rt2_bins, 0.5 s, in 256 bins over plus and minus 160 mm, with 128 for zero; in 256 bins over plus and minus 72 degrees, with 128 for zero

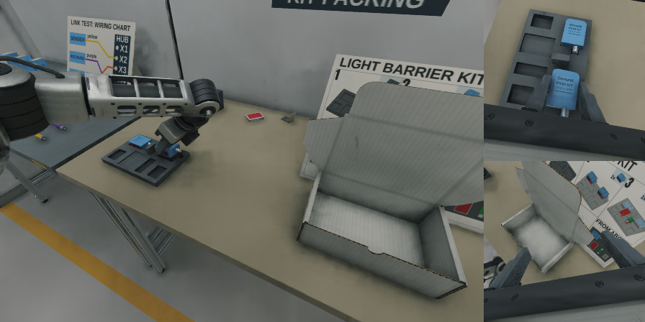R 318 -330 271, 66 34 -67, 61 -76 21, 110. L 529 297 52, 12 65 -75, 95 -30 -10, 41. Base. Head 10 42. Camera 122 15 396, 73 13 -67, 17 -98 0

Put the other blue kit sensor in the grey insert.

0 128 128 128 128 128 128 0 132 130 121 129 127 127 183 128 128 128 128 128
